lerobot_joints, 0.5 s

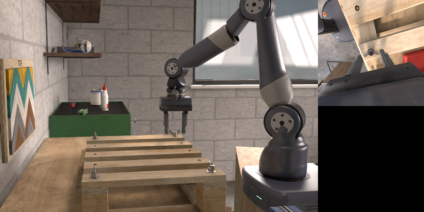R joints 36 20 100 0 59 -127, 362 -224 152, 1 -1 -100, 100 2 1, 53. Torso joints 545. Base. Camera 634 1035 403, -16 -98 -13, -99 17 1
{"j1.pos": 36.5, "j2.pos": 20.3, "j3.pos": 100.1, "j4.pos": -0.2, "j5.pos": 58.7, "j6.pos": -127.3, "grip.pos": 49, "t1.pos": 544.8, "forward.pos": 0.0, "left.pos": 0.0, "turn_left.pos": 0.0}

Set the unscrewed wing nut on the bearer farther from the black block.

{"j1.pos": 35.3, "j2.pos": 20.0, "j3.pos": 100.5, "j4.pos": -0.1, "j5.pos": 58.6, "j6.pos": -127.2, "grip.pos": 49, "t1.pos": 544.8, "forward.pos": 0.0, "left.pos": 0.1, "turn_left.pos": 0.0}
